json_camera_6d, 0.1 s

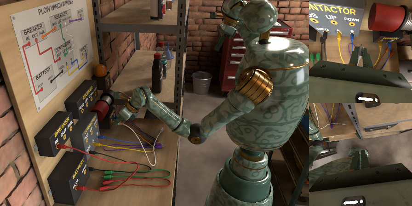R 312 -275 1227, -34 80 49, 6 -50 86, 6. L -176 86 1149, -60 56 56, 32 -47 82, 14. Base. Camera 794, 0 -87 -50
{"right": {"position": [0.312, -0.275, 1.227], "rotation": [-0.939, -0.323, -0.120, 0.061, -0.499, 0.865], "gripper": 0.006}, "left": {"position": [-0.176, 0.086, 1.149], "rotation": [-0.728, -0.677, -0.104, 0.323, -0.474, 0.819], "gripper": 0.014}, "base": [0.000, 0.000, 0.000]}

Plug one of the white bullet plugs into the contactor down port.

{"right": {"position": [0.312, -0.275, 1.227], "rotation": [-0.939, -0.323, -0.120, 0.061, -0.499, 0.865], "gripper": 0.008}, "left": {"position": [-0.194, 0.091, 1.135], "rotation": [-0.755, -0.629, -0.188, 0.197, -0.490, 0.849], "gripper": 0.000}, "base": [0.000, 0.000, 0.000]}
